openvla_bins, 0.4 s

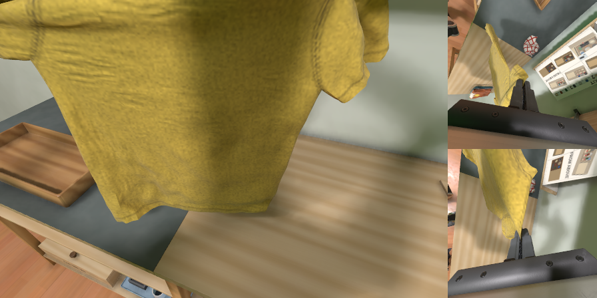R 149 -183 222, -12 34 93, -7 -94 33, 3. L -262 -147 202, 44 23 87, -22 -91 35, 4. Base. Head -6 40. Camera 1278, 0 -77 -64

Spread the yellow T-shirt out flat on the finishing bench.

117 117 116 133 137 124 8 120 137 130 127 126 129 9 128 128 128 128 128
